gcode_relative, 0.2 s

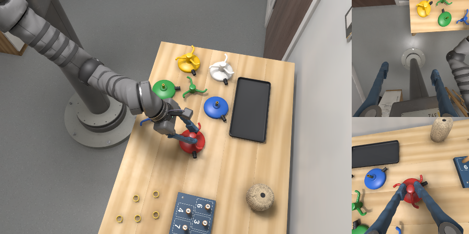R 625 -482 62, 57 -5 -82, -9 -100 0, 22. L 340 -4 327, 0 0 -100, -37 -93 0, 124. Camera 619 -812 874, -6 43 -90, 100 7 -3

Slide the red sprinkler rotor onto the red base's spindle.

T1 G91 G1 X0.2 Y0.1 Z-1.8 A0.0 B0.0 C0.0 S12.2
T2 G91 G1 X0.0 Y0.1 Z0.0
